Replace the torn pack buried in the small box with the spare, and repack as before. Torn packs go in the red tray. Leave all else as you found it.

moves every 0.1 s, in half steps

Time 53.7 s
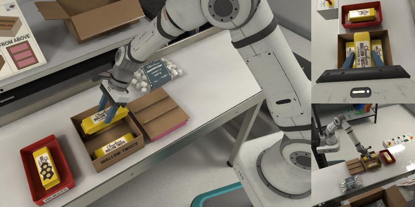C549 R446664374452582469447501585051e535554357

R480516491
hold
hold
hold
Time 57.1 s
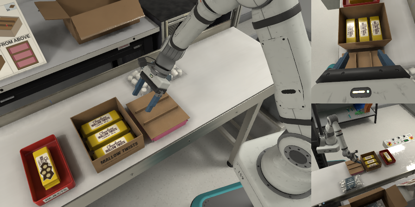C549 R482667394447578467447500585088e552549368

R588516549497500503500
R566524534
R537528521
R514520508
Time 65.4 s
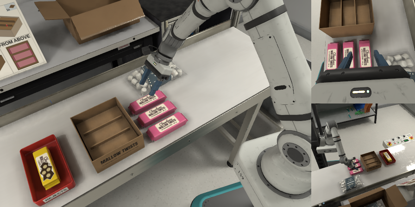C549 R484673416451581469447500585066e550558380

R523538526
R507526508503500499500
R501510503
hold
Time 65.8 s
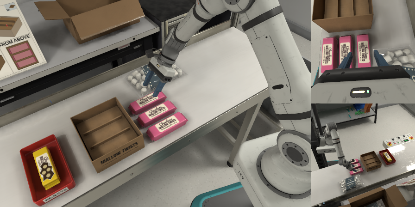C549 R486677418451582470447500585066e550561384

hold
hold
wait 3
R490516493
R481534489
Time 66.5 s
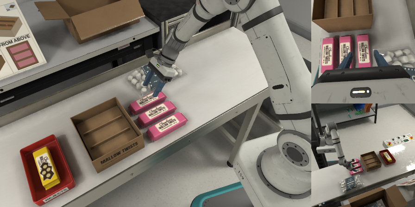C549 R486678418451582470447499585066e549561384

R477546487
R483548490500502500500
R492542494
R497534497
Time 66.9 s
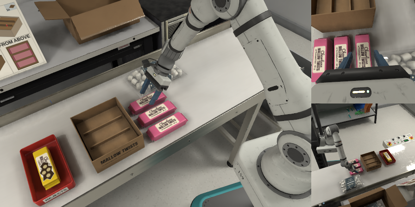C549 R482688416451582470447500585066e545567387

R500520500
R500510500
hold
hold
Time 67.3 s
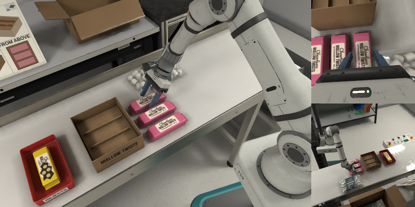C549 R482691416451582470447500585066e544569388

R500500500500500500482
hold
hold
hold
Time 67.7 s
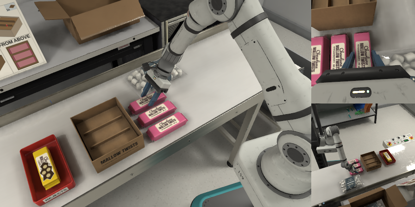C549 R482691416451582470447500585052e544569388

hold
hold
R500498500500500500496
hold
hold
R501500498
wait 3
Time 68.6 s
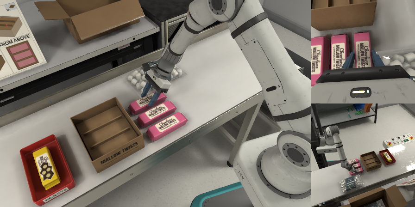C549 R482691416451582470447500585051e544569388

R500476500
R500448500
R496418498
R491402496
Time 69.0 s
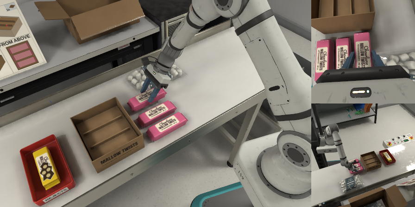C549 R482684416451582470448500585051e546563384

R474400486
R455408473
R433430459
R417450451
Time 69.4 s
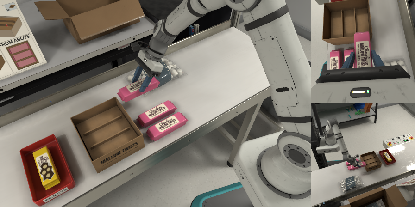C549 R473663410451582470448500585051e548555374

R407474444
R403488443
R404496441
R406498442500498500500
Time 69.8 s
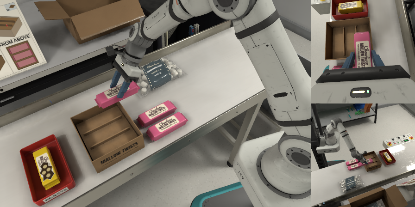C549 R456659400451582470447500585051e539556368

R409506445
R417516451
R441526465
R467528481
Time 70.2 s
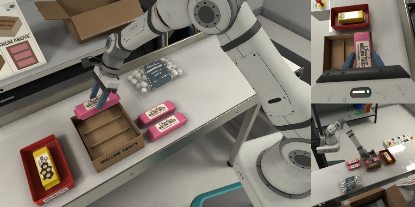C549 R437662388452582470446500584051e529562364

R488520492
hold
hold
hold
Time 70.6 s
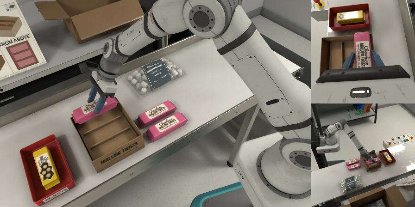C549 R435665387452582470447500585051e528563364

hold
R500520500
R501542498
R501558498
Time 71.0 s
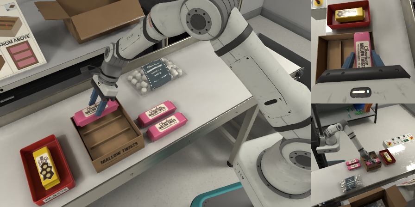C549 R435671387452582470447500585051e526565365

R502558501
R502550501
R502536501
R501520498
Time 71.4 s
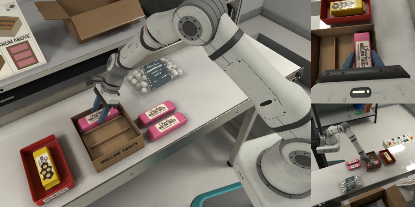C549 R436680387452582469447500585051e523570367

R501508498500500500514
R500504500500500500506
hold
hold
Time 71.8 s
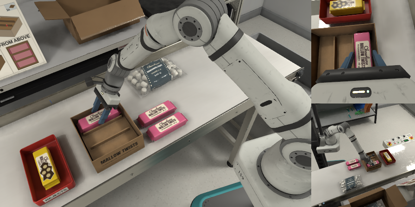C549 R436680387451582470447499585057e523570367

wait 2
R500482500
R504460500
R522438499
R545434498
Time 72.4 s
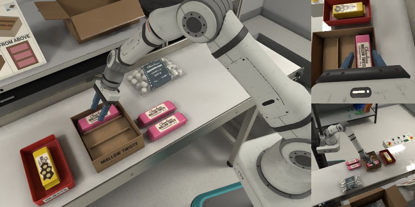C549 R437674387452582470447500585057e526566366

R572450500
R595476499500500500509
R606496498
R606502498
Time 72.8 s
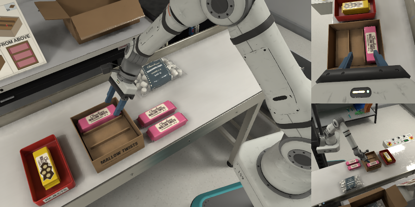C549 R455667387451582470447499585066e538555364

R607504496
R607502496
R609502497
R606504498498500499500
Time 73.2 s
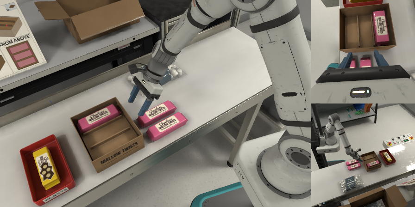C549 R477667387451582470447499585066e549548363

R606508498
R605514497
R597524498
R584534499
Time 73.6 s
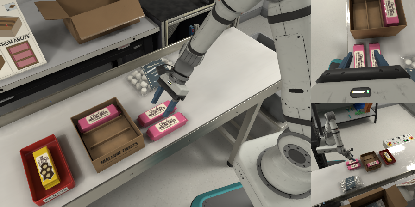C549 R496670386451582470447500585066e558545364

R557538500
R531536499
R512522499
hold
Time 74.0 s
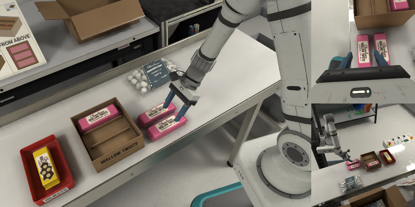C549 R506677386451582469447500585066e559547369

R500500500
hold
hold
hold
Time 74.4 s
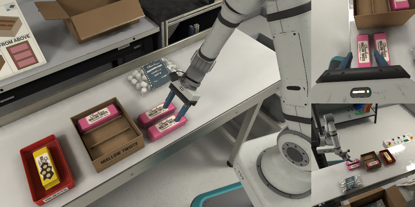C549 R506677386451582470447500585066e559547369

R490516493
R481534489
R477548487
R481548489
